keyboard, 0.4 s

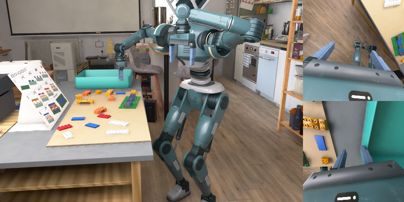R -222 401 1908, -1 100 0, -27 0 96, 44. L 130 185 1220, -1 100 0, -65 -1 76, 110. Base. Camera 487, 0 29 96, 100 2 0

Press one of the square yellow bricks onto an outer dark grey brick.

B -2 -4 0.2
